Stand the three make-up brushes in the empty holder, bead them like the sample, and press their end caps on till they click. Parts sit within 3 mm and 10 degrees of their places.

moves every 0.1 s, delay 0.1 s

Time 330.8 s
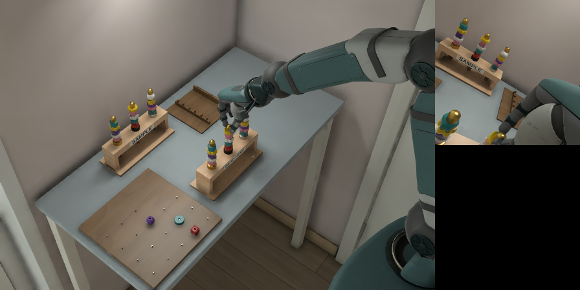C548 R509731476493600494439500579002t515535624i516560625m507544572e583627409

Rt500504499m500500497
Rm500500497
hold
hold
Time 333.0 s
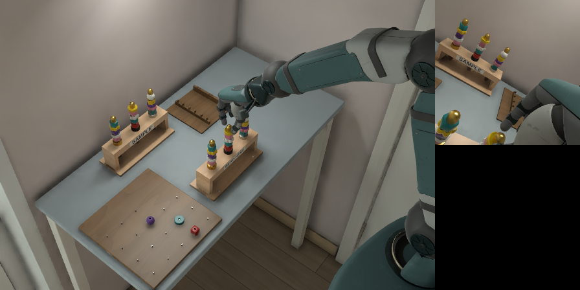C548 R509730476493600494439500579010t515529624i515565626m507543574e583626408

R512487514500504500500
R518495523500506500500
R522501527500508500500
R520505524500507500500
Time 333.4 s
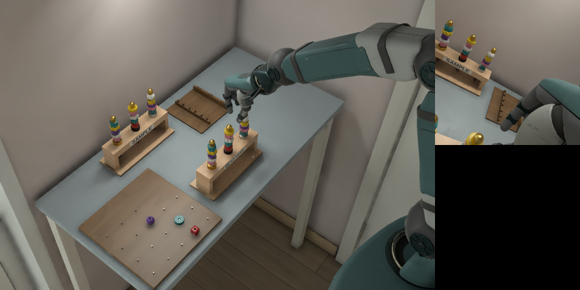C548 R513725482492600495443500582010t515529624i515565626m507543574e586626408

R515505518500505500500
R509504510
hold
R502500501
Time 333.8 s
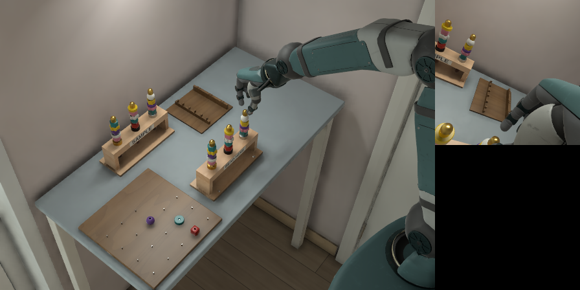C548 R519727489492600495449500586010t515529624i515565626m507543574e586626410

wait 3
R500500500
R499500499t500505500i500494500
hold
Ri500494500
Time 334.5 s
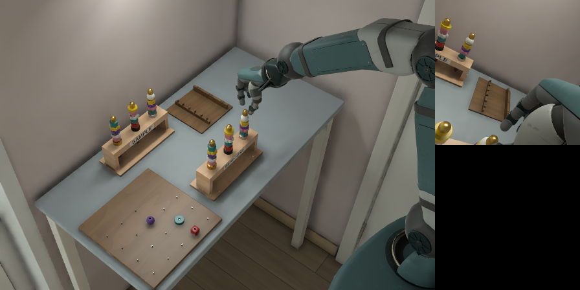C548 R519727489492600495449500586009t515530624i515564626m507543574e586626410

Rt500504500i501493500
Rt500504500i501494500
Rt500504500i501493499
Rt500504500i501495499
